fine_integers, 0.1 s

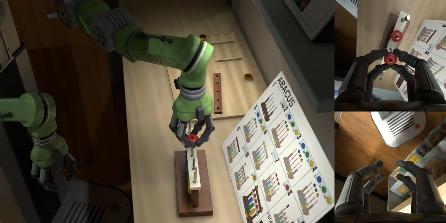R 168 -186 42, 0 0 -100, 46 89 0, 30, tips 18 -23 146, 18 23 147, -18 23 147, -18 -23 147. L 524 -80 183, 0 0 -100, 78 62 0, 9, tips 19 13 146, 18 -12 145, -18 -7 144, -18 8 145. Base. Camera 721 -854 982, -24 71 -66, 96 29 -4
16826,-18583,4213,7372,30536,7,2960,1843,-2286,14635,1842,2275,14668,-1842,2275,14668,-1842,-2276,14670,52432,-7988,18334,-13601,-28285,37,926,1911,1291,14563,1842,-1234,14505,-1842,-713,14435,-1842,770,14453,0,0,0

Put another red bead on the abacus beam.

16820,-18564,4216,7373,30538,7,3007,1843,-2344,14669,1842,2339,14692,-1842,2339,14692,-1842,-2338,14694,52450,-7992,16002,-13608,-28290,28,0,1748,215,14084,2042,365,13719,-1642,-209,14234,-1642,115,14161,-3,2,1
